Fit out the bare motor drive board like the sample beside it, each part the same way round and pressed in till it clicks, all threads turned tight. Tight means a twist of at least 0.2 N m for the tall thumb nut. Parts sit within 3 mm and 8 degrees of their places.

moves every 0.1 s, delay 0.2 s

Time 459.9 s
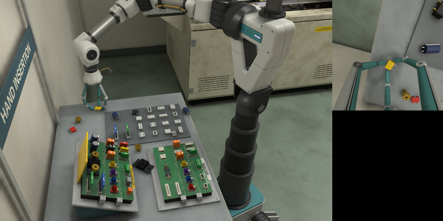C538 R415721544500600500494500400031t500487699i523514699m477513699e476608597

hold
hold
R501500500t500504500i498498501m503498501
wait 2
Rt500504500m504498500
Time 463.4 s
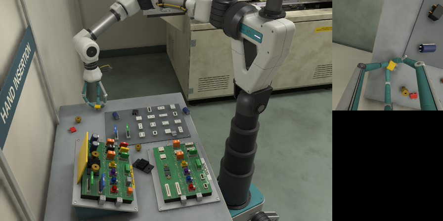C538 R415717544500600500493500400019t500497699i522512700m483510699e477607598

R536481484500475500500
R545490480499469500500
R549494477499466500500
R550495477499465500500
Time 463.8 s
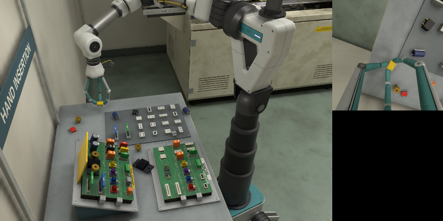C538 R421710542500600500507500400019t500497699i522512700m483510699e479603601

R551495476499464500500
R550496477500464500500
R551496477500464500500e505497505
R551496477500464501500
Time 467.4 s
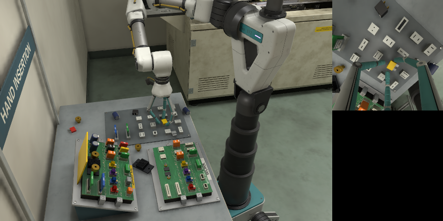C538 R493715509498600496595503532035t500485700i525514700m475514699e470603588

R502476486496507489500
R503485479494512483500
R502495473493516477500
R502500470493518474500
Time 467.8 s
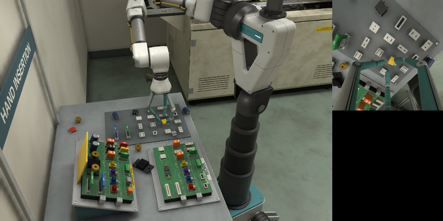C538 R494710507505600493596497527036t500485700i525514700m475514699e472602590

R502502469493518473500
R502502469494517473500
R502503470495516474500
R502503472496515475500
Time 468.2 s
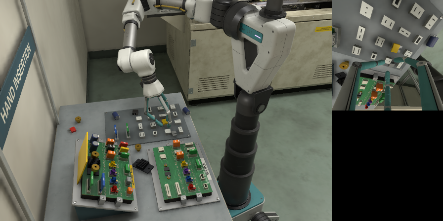C538 R496709497530594484595471510036t500485700i525514700m475514699e472606591

R503503475498513478500
R503503478499511480500
R503504482499509484500e497516491
R502506487499507488500
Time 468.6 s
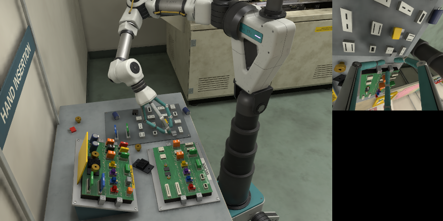C538 R498710488551582475584447497036t500485700i525514699m475514699e471614588

R502505492499504493500
R502503496
hold
hold
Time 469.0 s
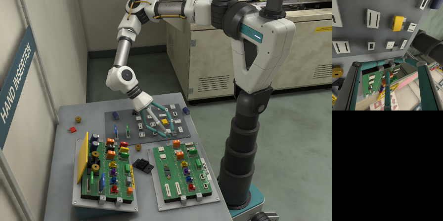C538 R499711484560575470576436492036t500485700i525514699m475514699e470618585

hold
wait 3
R501495501498495501500
R500491502495490503500
R499491504491483505500
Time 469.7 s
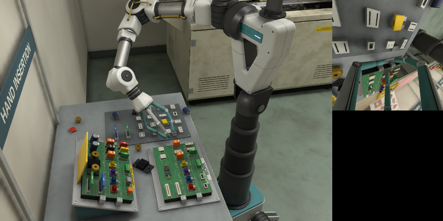C538 R499711483560574470576435492036t500485700i525514700m475514699e470619584

R499494505488478506500
R499496507485474507500
R498497507484471507500
R498497507482469507500
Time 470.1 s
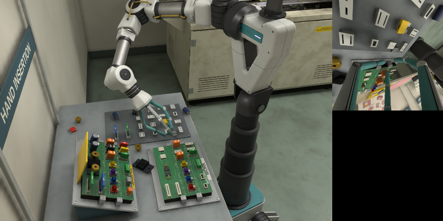C538 R498709485561574474579439512036t500485700i525514700m475514699e469619584

R498498507482468506500
R498498508481468505500
R498498508481468505500e498503494
R499498508481468504500
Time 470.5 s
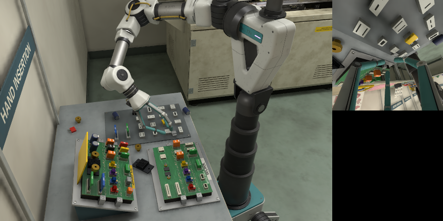C538 R497709488564574480572451549036t500485700i525514699m475514699e469620583

R498498507480468504500
R498498507480468503500
R498498508480468502500
R499498509480468501500
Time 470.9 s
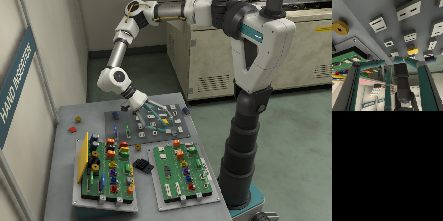C538 R497708491567574487551468580036t500485700i525514700m475514699e468621581

R499498508479468501500
R498498508479469500500
R498498508478469499500
R498498508478469498500e498504493
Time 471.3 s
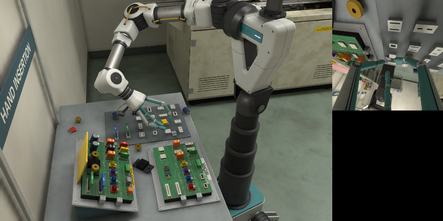C538 R496708494569572495519489598036t500485700i525514699m475514699e468623579

R498498508478469498500
R498498507478469497500
R498498507478470497500
R498498508478470496500
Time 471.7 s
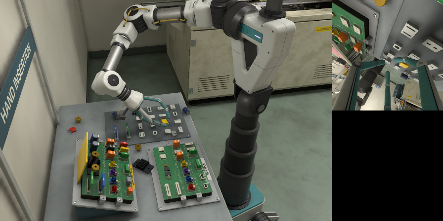C538 R495707498571570502485513598036t500485700i525514699m475514699e468625577

R499499508478470495500
R499499508478470494500
R499498507477470493500
R498498508477471493500
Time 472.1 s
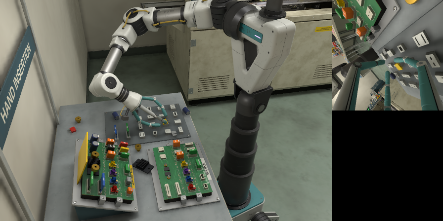C538 R494707500573568508459534585036t500485700i525514699m475514699e467627574

R498498508477472492500
R498498508476472491500e499504493
R498499508476472491500
R499499507477473491500
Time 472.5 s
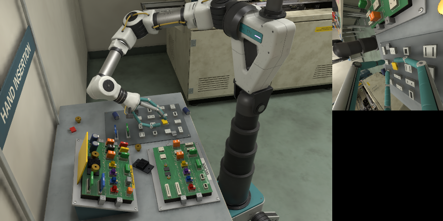C538 R493706504575565515438559552036t500485700i525514699m475514699e467630572

R499499507478475491500
R499498507480477491500
R499499507481479491500
R499499505483481491500
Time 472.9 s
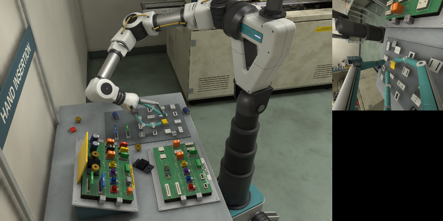C538 R492706506576562521435573520036t500485700i525514699m475514699e467631570

R500499505485484492500
R503504504488487494500
R506509505492491496500
R506510503
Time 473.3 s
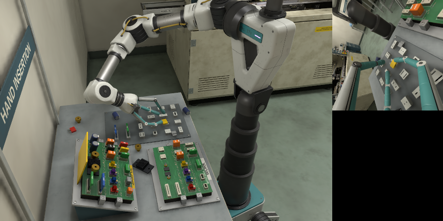C538 R491706509577559526442581491036t500485700i525514699m475514699e467633568

R504506502498498499500
hold
hold
hold
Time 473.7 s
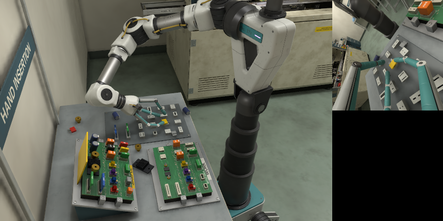C538 R493709510577557528446582481036t500485700i525514700m475514699e467635568

R502499499t500504500
Rt500508498
Rt500508498
Rt500508497
Rt500508497
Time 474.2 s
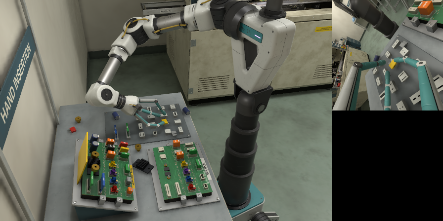C538 R493709510577557527446582481033t500489699i525514699m475514699e467635568

Rt500508497
Rt500508497
Rt500507497
Rt500507497
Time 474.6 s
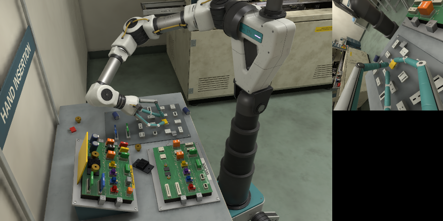C538 R493709510577557527446582481026t500499695i525514699m475514699e467635568

Rt500507497
Rt500506498
Rt500505498
Rt500505498
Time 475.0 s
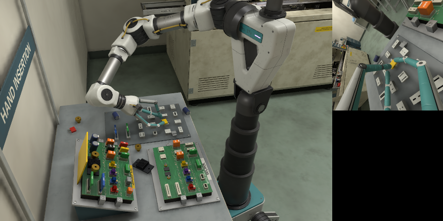C538 R493709510577557527446582481031t500507692i525514699m475514699e467635568

Rt500505498
hold
hold
hold
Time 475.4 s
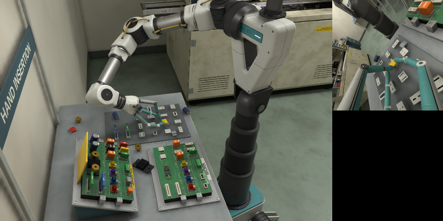C538 R493709510577557527446582481036t500515689i525514699m475514699e467635568

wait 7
R503503500
R505508501500501500500
R507512502
R507513503
R507511502500501500500
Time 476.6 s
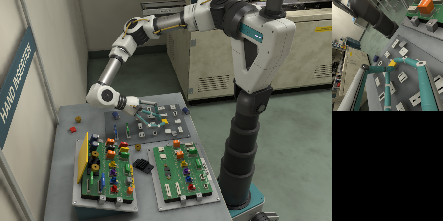C538 R493710510577557527446582481037t500517688i525514700m475514699e468636568

R506508501
hold
R503502500
hold
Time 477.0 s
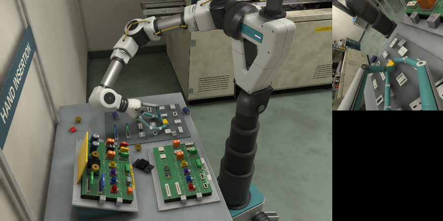C538 R495714511578557526446582481037t500517688i525514699m475514699e468638569

hold
hold
Ri494497500m506497501
hold
Ri494497500m506497500
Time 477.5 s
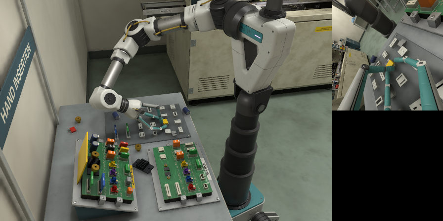C538 R495715511578557526446582481037t500517688i525514700m475514699e469638569

Ri495497500m506497499
Ri494496500m508495498
Rm509495498
Ri492497499m510496498
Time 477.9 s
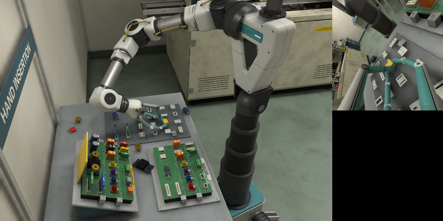C538 R495715511578557526446582481028t500517688i520511700m480511700e469638569

Ri489498498m511498497
Ri487499497m512500497
Ri486501497m513501497
hold
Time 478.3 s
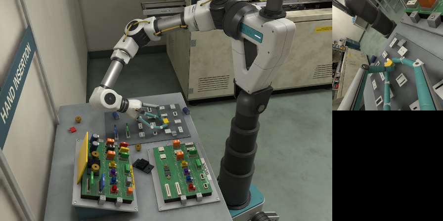C538 R495715511578557526446582481026t500517688i520509701m482508700e469638569

hold
R501495500
R501491500
R501488500
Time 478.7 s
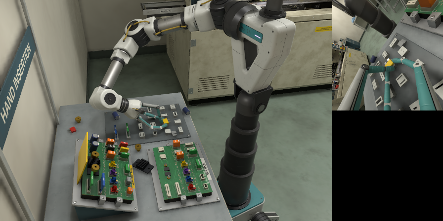C538 R495715511578557526446582481027t500517688i520511701m482509700e469638569

R501487499
R502490499
hold
hold
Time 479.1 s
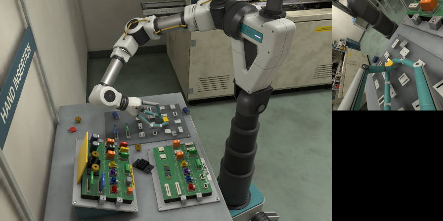C538 R495711511578557526446582481027t500517688i520512701m482509700e468637570

hold
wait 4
R502493498503503502500
R503487496507507505500
R505486494512512508500e498487507
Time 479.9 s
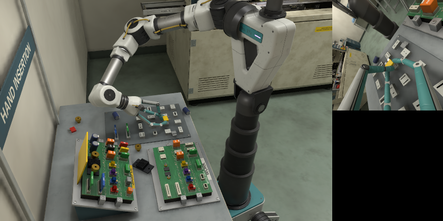C538 R496711511578557526446582481027t500517688i520512701m482509700e468636570

R507489492516517511500
R508493491519521512500
R508495490520524513500
R509496489521526513500
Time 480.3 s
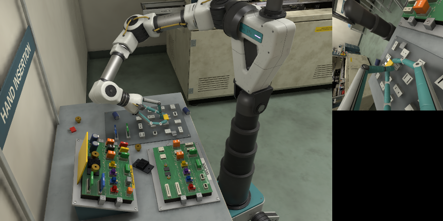C538 R496707509576560524439579496027t500517688i520512701m482509700e468633571

R509496489521527513500
R509495488521528512500
R509496489520528511500
R509496488520529511500
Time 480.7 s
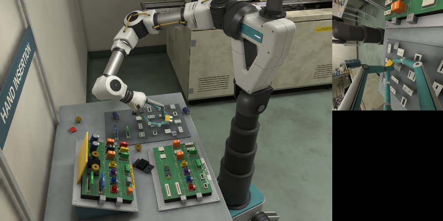C538 R498707506573566518432566531027t500517688i520512701m482509700e468630574

R509496489519529510500e501488510
R509495488519530510500
R509495489519530509500
R509495488518531508500
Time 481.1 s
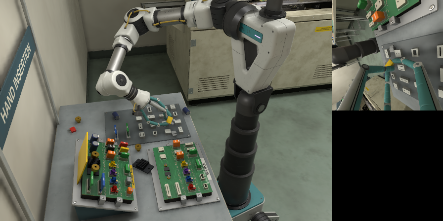C538 R501706502568572511439547564027t500517688i520512701m482509700e468627577

R509496489518531507500
R509496489517532507500
R509496489517532506500
R509496489516532506500
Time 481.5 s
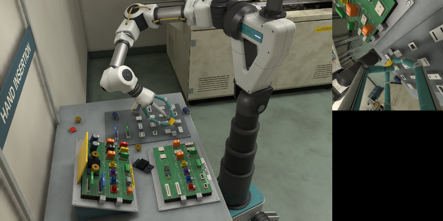C538 R503705498564577504462527588027t500517688i520512701m482509700e468624579

R510496489516532505500e501490506
R510496489515533504500
R509496488515533504500
R509496488514534503500
